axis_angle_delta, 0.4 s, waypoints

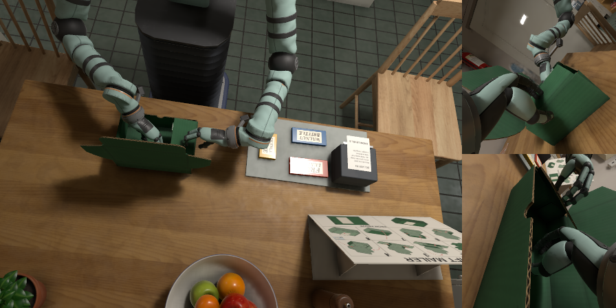R 493 -42 17, 23 -5 -97, 48 87 7, 30, tips 12 18 105, 18 61 105, 4 61 105. L 494 94 84, 16 -52 -84, -3 85 -53, 38, tips 13 -14 104, 18 -64 105, 3 -65 105. Base. Camera 849 133 977, -35 8 -93, -11 99 12

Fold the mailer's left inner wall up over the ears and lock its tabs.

right position: 0.0 -0.1 -0.7; rotation: 1.00 -0.05 0.01 0.5; gripper: 3.1; thumb: 0.5 -0.2 0.1; index: 0.0 0.0 0.0
left position: 1.2 -0.6 -2.3; rotation: 0.69 -0.63 0.34 13.9; gripper: 2.5; thumb: 0.0 -0.7 0.0; index: 0.0 0.2 0.0; middle: 0.0 0.9 0.0
base: 0.0 0.0 0.0
